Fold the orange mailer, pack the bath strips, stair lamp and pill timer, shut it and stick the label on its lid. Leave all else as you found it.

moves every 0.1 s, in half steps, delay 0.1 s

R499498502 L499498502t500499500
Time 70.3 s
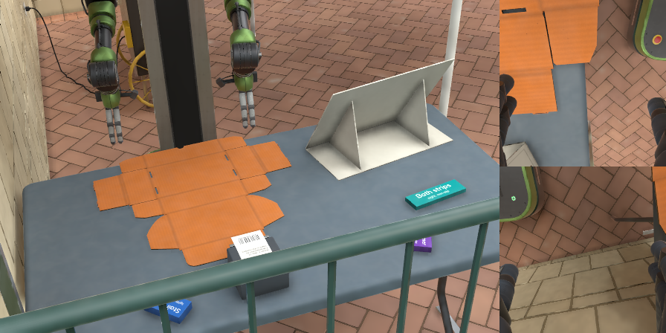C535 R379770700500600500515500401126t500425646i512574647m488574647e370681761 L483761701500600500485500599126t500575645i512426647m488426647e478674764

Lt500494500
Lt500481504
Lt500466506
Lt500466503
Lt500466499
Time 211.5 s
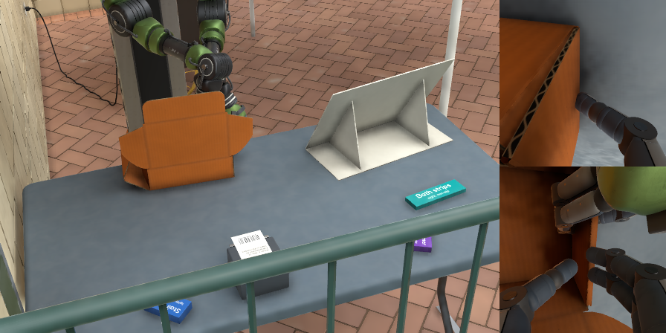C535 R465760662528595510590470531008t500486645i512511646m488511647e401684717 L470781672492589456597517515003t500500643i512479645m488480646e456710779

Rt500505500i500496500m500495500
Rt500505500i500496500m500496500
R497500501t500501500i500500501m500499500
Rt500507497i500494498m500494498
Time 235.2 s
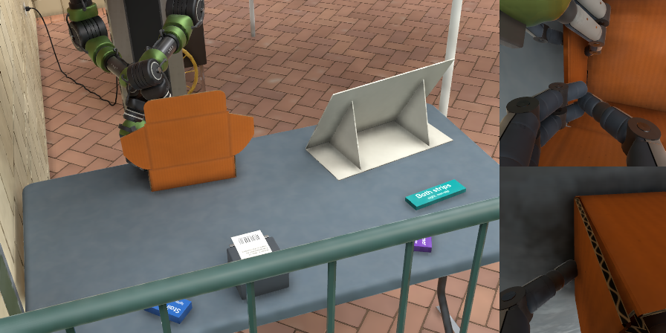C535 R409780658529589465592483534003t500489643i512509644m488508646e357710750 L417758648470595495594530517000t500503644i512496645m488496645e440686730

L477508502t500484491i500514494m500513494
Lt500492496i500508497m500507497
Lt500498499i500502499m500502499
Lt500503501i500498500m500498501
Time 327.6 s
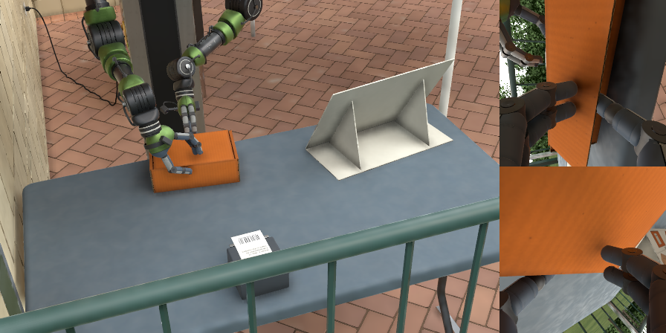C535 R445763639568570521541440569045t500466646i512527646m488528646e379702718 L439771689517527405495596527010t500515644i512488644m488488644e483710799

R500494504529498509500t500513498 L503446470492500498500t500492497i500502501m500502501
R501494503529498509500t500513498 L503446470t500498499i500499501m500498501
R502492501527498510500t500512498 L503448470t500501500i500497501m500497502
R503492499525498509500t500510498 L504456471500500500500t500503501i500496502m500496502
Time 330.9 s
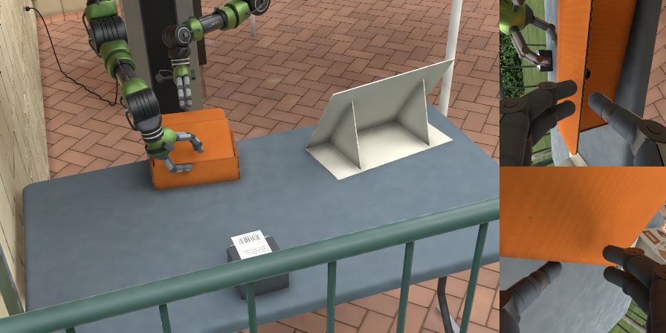C535 R445761639563568537547428551040t500471646i512528647m488528646e384693705 L436754700513543411494590543009t500513646i512487647m488487647e490707804

L500508500472500497500t500494500i500505500m500505500
L500508500472500497500i500505500m500506500
Li500505500
Lt500494497i500504498m500505498
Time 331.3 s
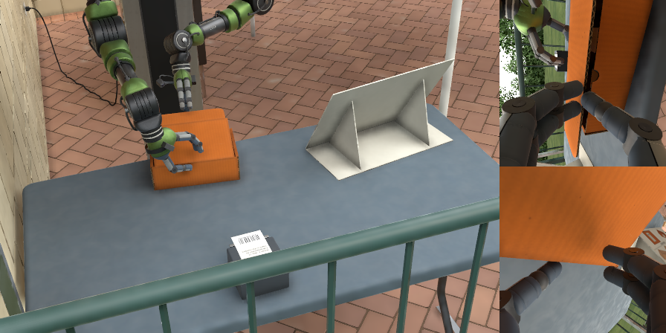C535 R445761639563568537547428551040t500471646i512528647m488528646e384693705 L436755700514528405496596528000t500506646i512492647m488493647e493707804

L499502497t500489494i500508496m500509496
L501502494498500499500t500484491i500511494m500512494
L501502489t500488494i500509496m500510495
L502502488t500495498i500504499m500504498
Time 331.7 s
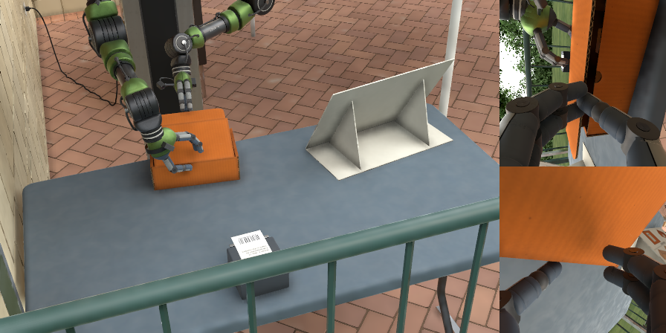C535 R445761639563568537547428551040t500471646i512528647m488528646e384693705 L436755699514524404496597524000t500502644i512496645m488496646e493707803

Lt500500501i500500501m500501500
Lt500501500m500501500
Rt500501499 L499500497m500501500
Li500501499
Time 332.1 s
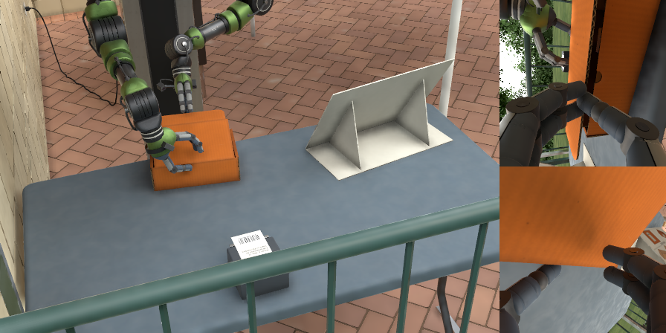C535 R445761639563568537547429552041t500470646i512528647m488528646e384693705 L437755698514524404496597524000t500503644i512495646m488495646e492707803

Rt500502499 Lt500496498i500503498m500504498
Lt500489494i500509495m500510495
Rt500502500 L499498493t500482490i500514493m500515492
Rt500502500 L500496484t500488494i500509496m500510495
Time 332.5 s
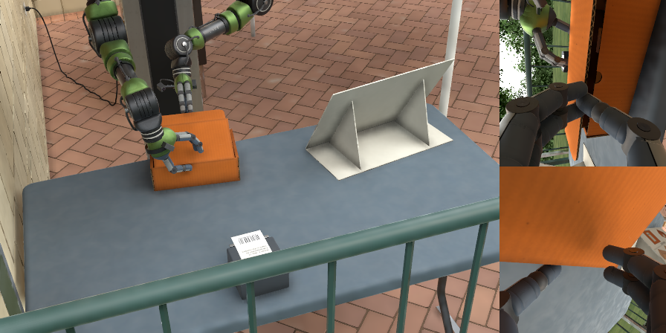C535 R445761639563568537547429552041t500470645i512528647m488528646e384693705 L437755697514524404496597524000t500502643i512496645m488497646e492707803

L502492474t500484491i500512494m500513493
Rt500503500 L503488465t500484491
L504488459t500487494i500510496m500511495
Rt500504500 L504488454t500490496i500507497m500508496
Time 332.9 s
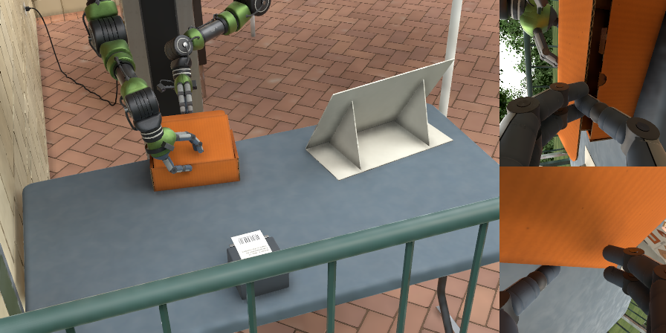C535 R445761638563568536547429552042t500469646i512528647m488528646e384693705 L437754694515524404496597524000t500501643i512497645m488497645e490708803

Rt500505499 L507494454t500494498i500504498m500505498
L506500451t500498500i500501500m500502500
Rt500505499 L506506451502500501500
L505514453506500501500i500502499m500503499
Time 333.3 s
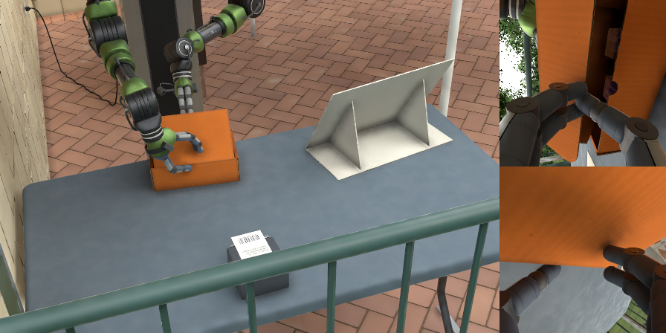C535 R445761638563568536547429552041t500470646i512528647m488528646e384693705 L438754686514524404496597524000t500502644i512495646m488496646e485709802

L506518455511500501500
L506518458517500502500
L505514460520500504500t500495498i500503499m500503499
Ri500499500 L505508460523500503500t500494497i500504498m500504498
